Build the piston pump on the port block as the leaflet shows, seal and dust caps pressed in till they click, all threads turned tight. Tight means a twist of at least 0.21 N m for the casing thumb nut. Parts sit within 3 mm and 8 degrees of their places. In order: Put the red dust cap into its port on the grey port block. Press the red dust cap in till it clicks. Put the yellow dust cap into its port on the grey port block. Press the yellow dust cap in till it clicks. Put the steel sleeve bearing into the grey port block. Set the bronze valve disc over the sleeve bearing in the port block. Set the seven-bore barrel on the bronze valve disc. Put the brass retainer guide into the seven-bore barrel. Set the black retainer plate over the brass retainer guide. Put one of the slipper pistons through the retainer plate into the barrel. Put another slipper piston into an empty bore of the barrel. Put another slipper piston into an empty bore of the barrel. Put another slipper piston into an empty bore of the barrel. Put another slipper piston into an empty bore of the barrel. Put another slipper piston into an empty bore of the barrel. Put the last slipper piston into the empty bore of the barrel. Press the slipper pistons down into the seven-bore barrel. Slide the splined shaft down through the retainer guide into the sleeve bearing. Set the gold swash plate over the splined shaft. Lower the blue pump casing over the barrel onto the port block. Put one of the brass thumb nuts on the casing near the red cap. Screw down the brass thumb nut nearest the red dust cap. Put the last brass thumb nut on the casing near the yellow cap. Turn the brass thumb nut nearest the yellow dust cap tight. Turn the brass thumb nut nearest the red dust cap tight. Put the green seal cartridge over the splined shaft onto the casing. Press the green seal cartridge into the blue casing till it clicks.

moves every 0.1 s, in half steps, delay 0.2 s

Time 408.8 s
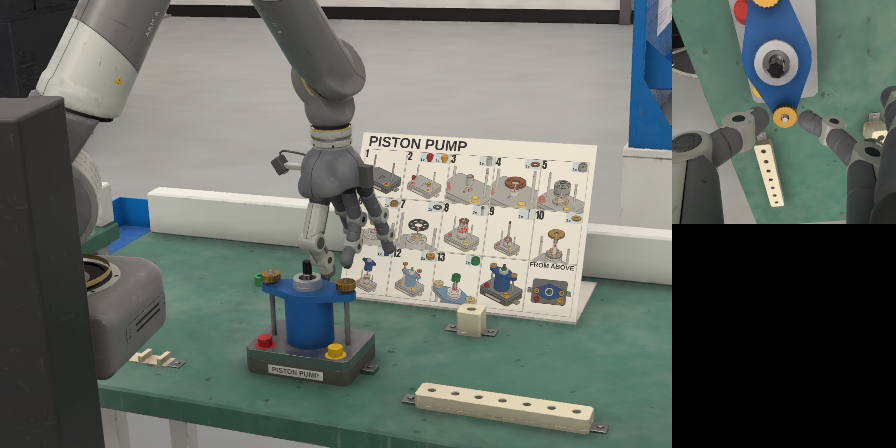C518 R493639642500600501554499584029t500473674i530601674m500525677r470601674e454504580

R420466537498436501500t500498501i500511491r500513490
R423494533500442500500i500509492r500510492e486496503
R440534527500464500500i500507494r500507494
R460560518501484502500
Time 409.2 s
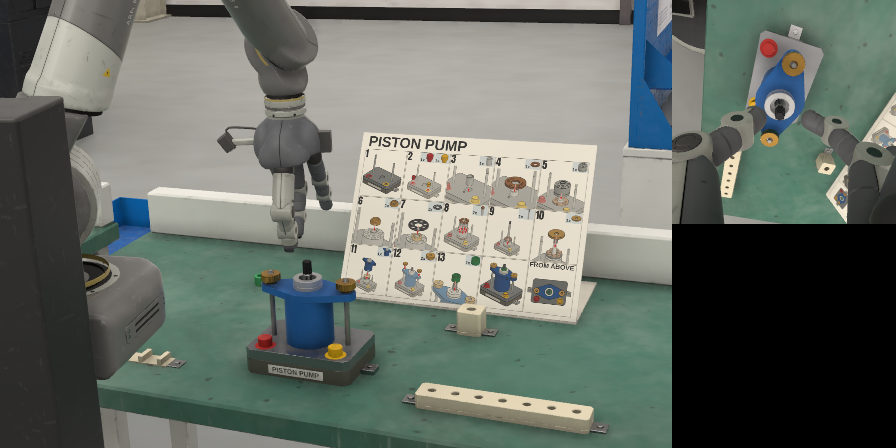C518 R476630649501600500512500599035t500470676i530619662m500528678r470619662e443499580

R481562512501494502500
R493550503i500501499
R497526499
Rt500499500
